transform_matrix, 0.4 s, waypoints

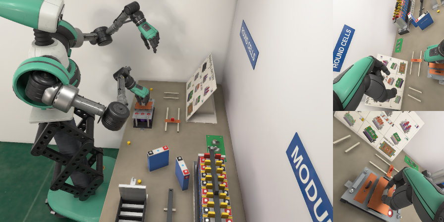R 418 46 915, 1 0 -100, 97 -26 1, 7, tips 15 30 124, 16 59 125, 7 45 62, -10 42 56, -22 42 51. L 488 154 1189, 22 13 -97, -49 87 0, 24, tips 15 -20 125, 15 -74 126, 7 -44 74, -10 -40 66, -21 -39 59. Base. Camera 322 -1040 1785, 16 74 -65, 98 -20 1
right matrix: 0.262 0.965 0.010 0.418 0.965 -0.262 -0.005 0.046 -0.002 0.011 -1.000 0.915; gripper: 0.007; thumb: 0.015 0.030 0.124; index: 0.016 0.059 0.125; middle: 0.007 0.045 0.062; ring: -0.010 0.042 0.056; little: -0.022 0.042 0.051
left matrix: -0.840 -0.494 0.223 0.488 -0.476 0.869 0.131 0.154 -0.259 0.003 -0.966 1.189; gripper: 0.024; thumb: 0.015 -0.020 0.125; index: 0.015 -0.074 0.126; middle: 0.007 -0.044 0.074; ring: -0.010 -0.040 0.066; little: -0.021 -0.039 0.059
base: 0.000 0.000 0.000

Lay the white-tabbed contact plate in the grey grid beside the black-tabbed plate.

right matrix: 0.284 0.959 0.000 0.420 0.959 -0.284 -0.002 0.045 -0.001 0.001 -1.000 0.905; gripper: 0.000; thumb: 0.016 0.042 0.120; index: 0.018 0.048 0.122; ring: -0.011 0.042 0.056; little: -0.021 0.041 0.051
left matrix: -0.840 -0.494 0.224 0.488 -0.477 0.869 0.131 0.154 -0.259 0.003 -0.966 1.189; middle: 0.007 -0.043 0.073; ring: -0.010 -0.041 0.065
